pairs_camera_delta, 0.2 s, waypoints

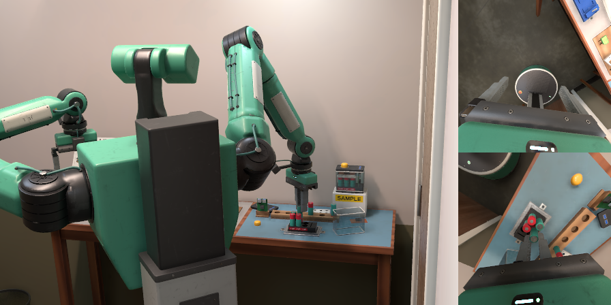R 234 176 1968, 4 96 28, -49 -22 85, 16. L -430 59 1758, 5 96 28, 91 -15 38, 110. Camera 806, -5 -96 -28

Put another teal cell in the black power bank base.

R: position x=+0 y=+1 z=+0 rotation rx=+0.0 ry=+0.1 rz=+0.0 grip=-16 | L: position x=+0 y=+0 z=+0
